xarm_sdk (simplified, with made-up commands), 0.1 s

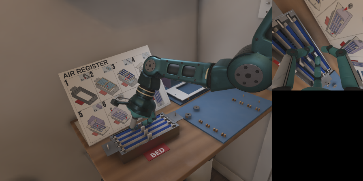R 452 250 61, 38 5 -92, 57 -80 20, 27, tips 0 -22 153, 18 10 152, -20 12 152. Base. Camera -96 422 525, 83 -27 -49, -37 -92 -12
arm.set_servo_cartesian([452.3, 249.8, 60.9, 168.0, -19.6, 39.8])
arm.set_gripper_position(158)
arm.move_thumb(0.0, -22.4, 152.5)
arm.move_index(17.9, 10.3, 152.4)
arm.move_middle(-20.0, 11.6, 152.4)
base.move(0.0, 0.0, 0.0)

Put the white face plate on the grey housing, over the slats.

arm.set_servo_cartesian([447.9, 249.3, 73.8, 168.0, -19.6, 39.8])
arm.set_gripper_position(157)
arm.move_thumb(0.0, -21.8, 152.6)
arm.move_index(18.6, 10.8, 152.6)
arm.move_middle(-19.6, 10.8, 152.4)
